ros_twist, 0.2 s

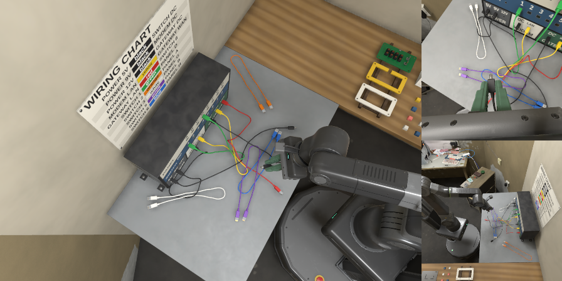R 463 176 1001, 31 36 -88, 76 -65 0, 12. Base. Camera 436 434 1878, 23 -20 -95, -68 -73 -1

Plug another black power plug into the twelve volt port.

twist: {linear: {x: 0.021, y: 0.082, z: -0.028}, angular: {x: 0.03, y: -0.01, z: -0.58}}
gripper: {position: 0.000}
cmd_vel: {linear: {x: 0.000, y: 0.000}, angular: {z: 0.00}}
